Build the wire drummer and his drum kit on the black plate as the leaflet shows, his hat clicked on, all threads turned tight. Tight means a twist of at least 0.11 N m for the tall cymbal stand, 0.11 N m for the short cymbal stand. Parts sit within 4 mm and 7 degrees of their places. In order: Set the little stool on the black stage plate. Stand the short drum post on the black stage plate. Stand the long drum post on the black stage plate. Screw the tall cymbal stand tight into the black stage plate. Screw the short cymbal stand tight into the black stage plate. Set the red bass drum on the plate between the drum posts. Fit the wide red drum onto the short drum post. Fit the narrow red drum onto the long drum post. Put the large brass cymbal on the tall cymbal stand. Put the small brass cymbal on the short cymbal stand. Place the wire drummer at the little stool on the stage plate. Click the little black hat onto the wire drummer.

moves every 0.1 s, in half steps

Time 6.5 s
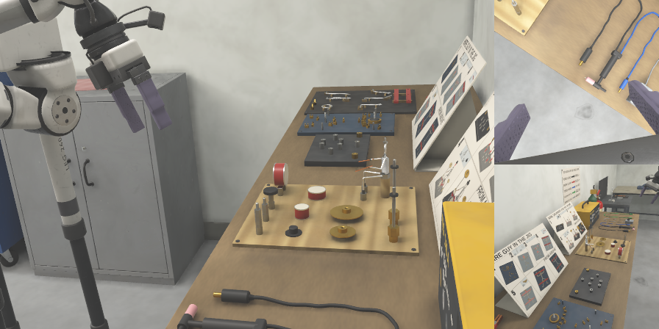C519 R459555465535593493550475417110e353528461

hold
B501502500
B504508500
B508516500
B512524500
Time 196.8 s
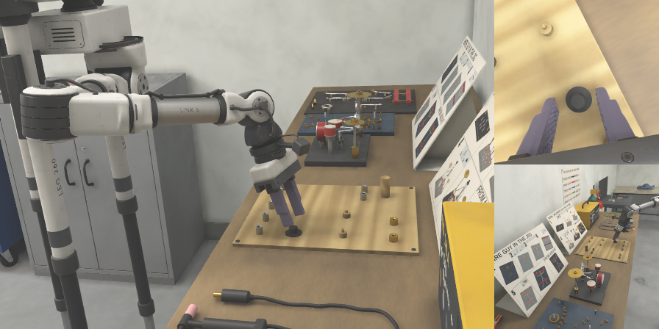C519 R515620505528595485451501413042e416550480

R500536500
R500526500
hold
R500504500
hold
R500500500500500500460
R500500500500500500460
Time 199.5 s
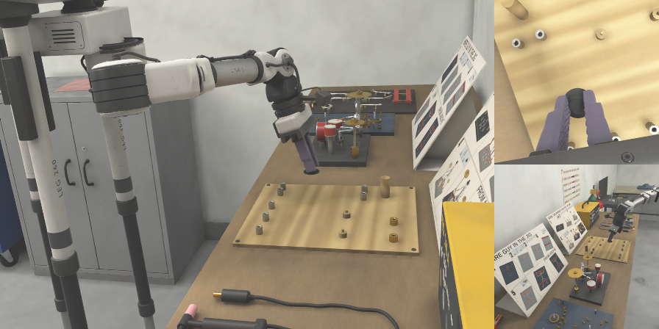C519 R529604541529595490466500406017e446541484

R542470603502488500500e598478537
R542470603502488500500e595478542
R540472605502486500500e593484548
R540470605500486500500e593486556
R541470603500488498500e588484561
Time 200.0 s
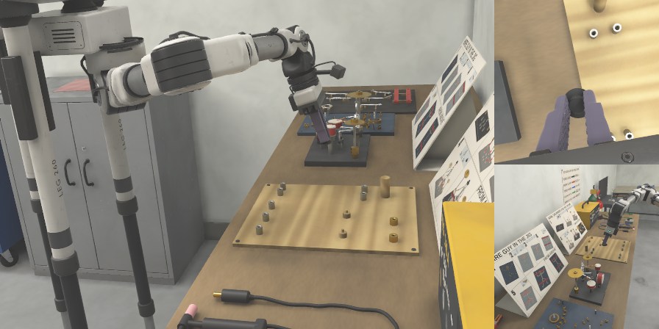C519 R540597567530595493476500403017e470536495

R541470603500488498500e583484566
R541470603500488498500e578484569
R541470603500486500500e574488574
R541470603500486500500e569488579
R540470605500486500500e564490582
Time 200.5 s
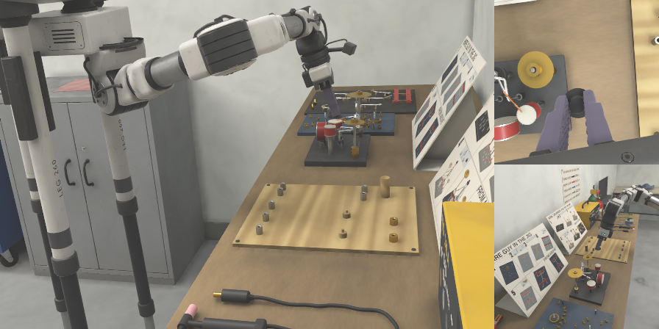C519 R550589593530595496487500401017e490532513

R540470605500488498500e559490585
R541472603500488498500e553492585
R541476601500488498500e547494586
R538484598500488498500e541498584
R530500578500490498500
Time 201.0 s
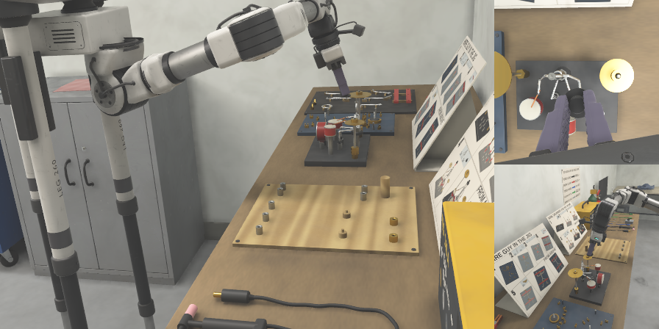C519 R560584618531595499498500400017e503531535

R521516550500492498500
R511516521
hold
R500500500
hold
hold
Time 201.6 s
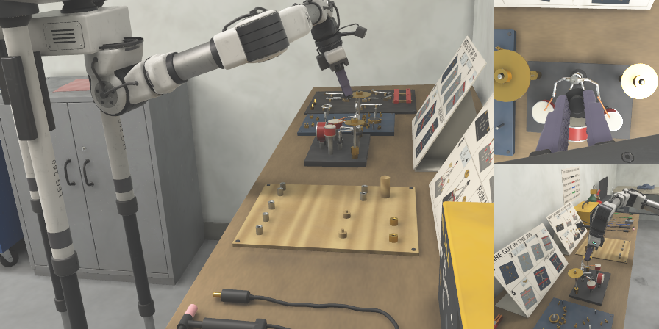C519 R562586623532595500500500400017e506533541

R514500501
R527500500
R533504502500500502500
R529506499
R518504500
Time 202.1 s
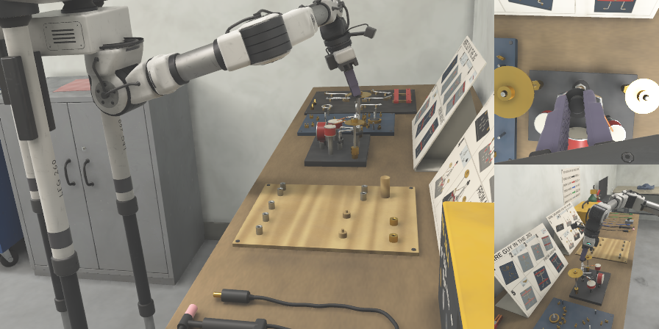C519 R568587623531595500500500400017e508534543

hold
hold
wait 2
R500502500
R500504500
R500508500
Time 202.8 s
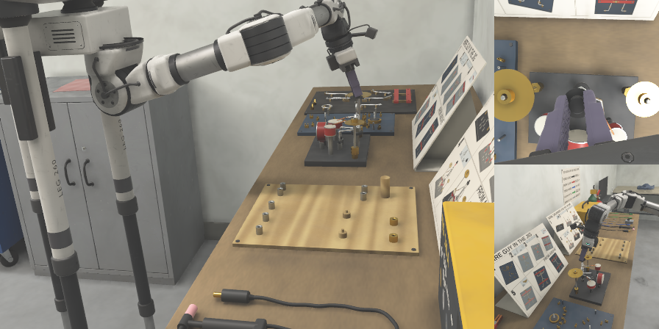C519 R569587623531595500500500400017e508535543

R500510500
R498512500
R498510500
R500510500e499498498
R500510500
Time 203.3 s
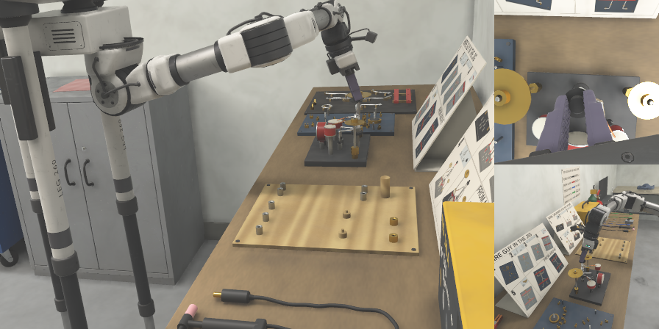C519 R569589623532595500500500400017e508536543

R500512500
hold
R502500500
R500500500
hold
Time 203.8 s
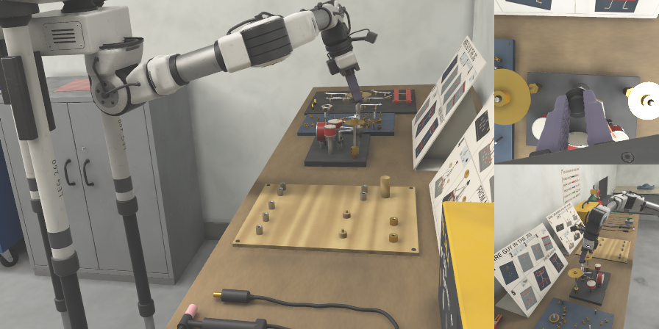C519 R569590623531595500500500400017e508536543

hold
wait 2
R502498500
R506494499
hold
hold
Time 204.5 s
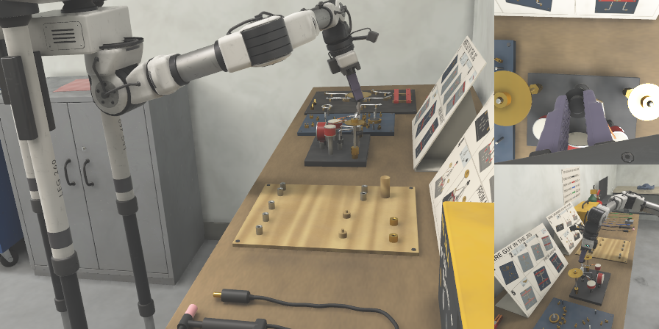C519 R569589623531595500500500400017e508535544

R500502500
R500504500
hold
R500502500
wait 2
R500500500500500500515
hold
